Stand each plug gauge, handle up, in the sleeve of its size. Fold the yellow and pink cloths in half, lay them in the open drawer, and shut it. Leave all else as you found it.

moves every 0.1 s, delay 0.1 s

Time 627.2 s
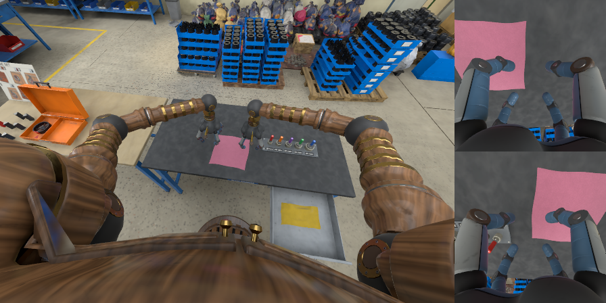C560 R537700382506600499442504581091t500445679i556500679m500555679r444500679e614600323 L472700393494600501419495442091t500556679i556500679m500445679r444500679e390612337

hold
hold
L500500500
hold
hold
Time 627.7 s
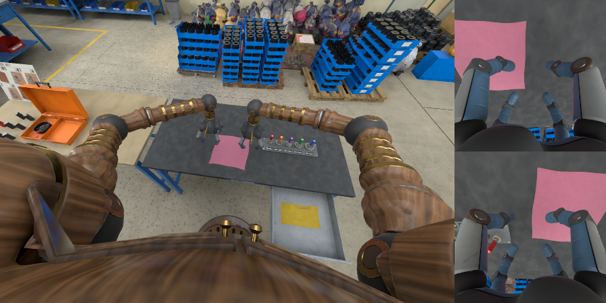C560 R537701383506600499442504581091t500445679i556500679m500555679r444500679e614600323 L472700393494600501419495442091t500556679i556500679m500445679r444500679e390612337

R501501498 L501501498
R501511496501501500500 L501511499501501500500
R502524494502502500500 L501524499503502500500
R502535492504503500500 L502535499504502499500
R502542492504503499500e494522493 L502542498504503499500e508518493
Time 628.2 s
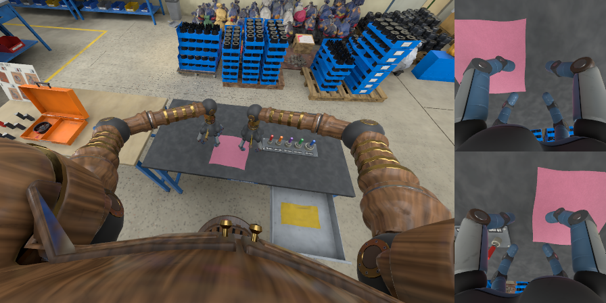C560 R538708381506600501444503583091t500445679i556500679m500555679r444500679e613604322 L473708393494600503418497443091t500556679i556500679m500445679r444500679e391615336

R502542493503502499500e491520495 L502542498e510517494
R502538495502501500500e490519495 L501538499502501499500e511517495
R501530496e490516496 L500530499e510513496
R500520498 L500520498
R500510499 L500509498
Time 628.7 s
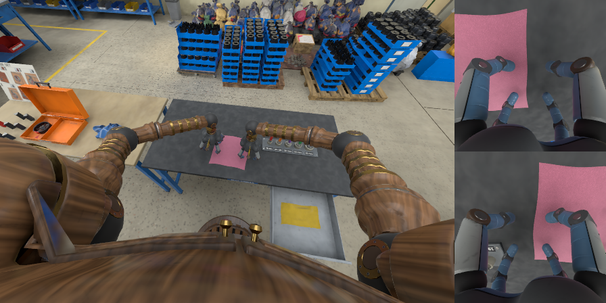C560 R538729379507600504446500584091t500445679i556500679m500555679r444500679e610614319 L473729393495600506416500446091t500556679i556500679m500445679r444500679e395624332

L500502498501500500500
hold
hold
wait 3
L500500500
hold
